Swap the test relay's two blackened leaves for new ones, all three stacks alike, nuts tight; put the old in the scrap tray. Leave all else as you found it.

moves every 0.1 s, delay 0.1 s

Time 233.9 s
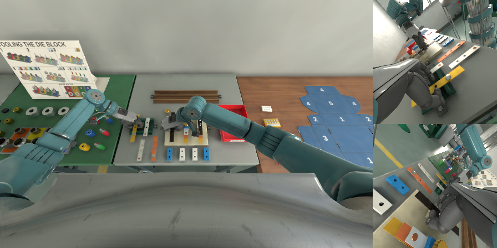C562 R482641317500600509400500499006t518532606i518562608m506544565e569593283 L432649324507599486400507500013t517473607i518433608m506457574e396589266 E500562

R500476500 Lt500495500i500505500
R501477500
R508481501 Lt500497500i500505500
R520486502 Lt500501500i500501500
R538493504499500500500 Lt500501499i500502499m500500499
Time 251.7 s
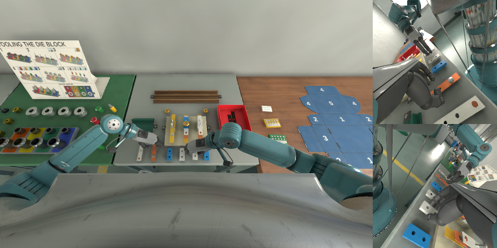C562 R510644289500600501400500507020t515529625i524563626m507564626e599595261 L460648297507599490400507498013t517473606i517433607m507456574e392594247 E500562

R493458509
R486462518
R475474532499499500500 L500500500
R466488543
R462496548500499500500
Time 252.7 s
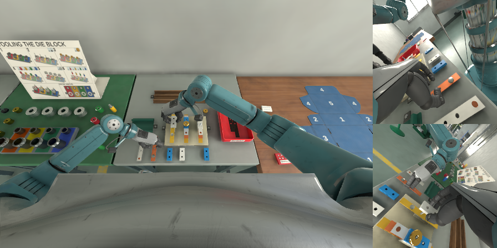C562 R483626323500600500400500505020t515529625i524563626m507564626e570588289 L460648297507599490400506498013t517473606i517433607m507456574e392594247 E500562

R497504505
R500503502
R500502500
hold
hold
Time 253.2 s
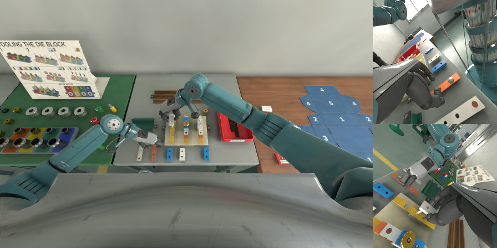C562 R481627325500600500400500505020t515529625i524563626m507564626e566587290 L460648297507599490400507498013t517473606i517433607m507456574e392594247 E500562

hold
R500503500501499500500 L500505500
R500507500503499499500 L500510500
R500511500 L500512500
R500513500 L500512500
R500514500t502508498 L500509500
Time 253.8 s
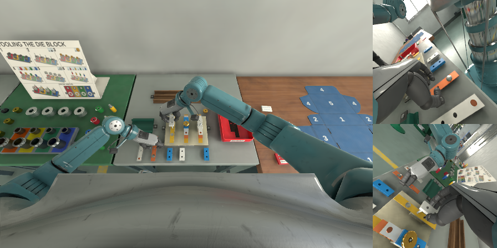C562 R481630325501600503400501504020t515529625i524563626m507564626e566588289 L460652297507599490400507498013t517473606i517433607m507456574e393595246 E500562

R500514500 L500505500t500498500i500502500
R500514500 Lt500495500i500505500
R500514500
R500512500 Li501505500
R500510500t501505499i500497499 Li501505500
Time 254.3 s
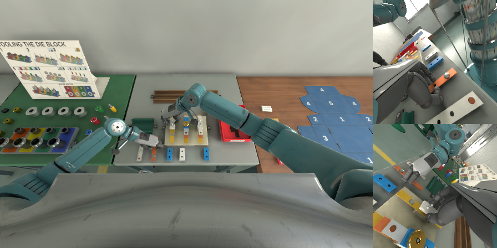C562 R481638325501600503400501504020t516529624i524564626m507564626e565590287 L460654297507599490400507498007t517469606i518437608m507456574e394595246 E500562

R500507500t500502500i500499500m500499500 Lt500502499i500501499m500500499
Rt500499500i500501500m500501500 Lt500499499i500502498m500500497
R500501500t500499500m500502500
Rt500498500i500502500m500502500 Lt501496499i501503499m500500497
Rt500498500i500503500m500503500 Lm500500497
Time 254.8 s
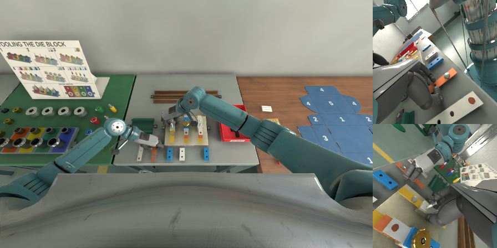C562 R481641325501600503400501504023t516527625i524565626m507566626e565591287 L460654297507599490400507498007t517469606i518438607m507456572e394595246 E500562

R500498500t500495500i500506500m500505500 Lm500500497
R500490500t500497500 Lt500498499m500500497
R500481500i500503500m500502500 Lm500500497
R501472498 L500498500
R502467494t499500500 L500495500m500500497
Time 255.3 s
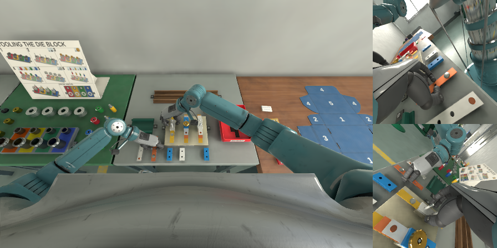C562 R481637325501600503400501504032t516523625i524571626m507571626e565590288 L460654297507599490400507498006t518468606i518438608m507456568e394595246 E500562

R507477481499500500500i500499500 L500488500
R512490467 L500482500
R518498452498500500500 L500476500
R521500443498501501500 L501472500
R520505443 L501471501
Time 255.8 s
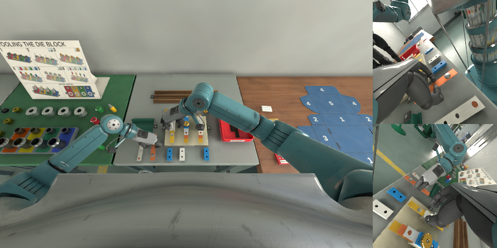C562 R486627311501600502400501504032t515523625i524570626m507571626e575591284 L460647297507599490400507498006t518468606i518438608m507456565e392593247 E500562

R517511450499500500500 L503471504
R511525468 L511471513
R505537484498500500500 L521475523
R502536494 L532484535500501499500
R501526499 L538493543
